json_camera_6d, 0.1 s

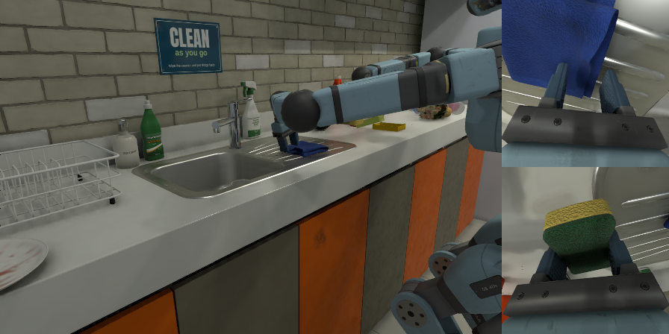R 422 -209 1374, -15 92 36, -76 12 -64, 55. L 147 -84 1229, 24 87 42, -75 45 -49, 46. Camera 1228, -4 -96 -28
{"right": {"position": [0.422, -0.209, 1.374], "rotation": [0.630, 0.370, -0.683, -0.761, 0.119, -0.638], "gripper": 0.055}, "left": {"position": [0.147, -0.084, 1.229], "rotation": [0.619, 0.195, -0.761, -0.747, 0.447, -0.493], "gripper": 0.046}}

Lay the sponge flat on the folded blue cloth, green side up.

{"right": {"position": [0.422, -0.209, 1.374], "rotation": [0.630, 0.370, -0.683, -0.761, 0.119, -0.638], "gripper": 0.054}, "left": {"position": [0.148, -0.075, 1.232], "rotation": [0.619, 0.196, -0.761, -0.747, 0.446, -0.492], "gripper": 0.046}}
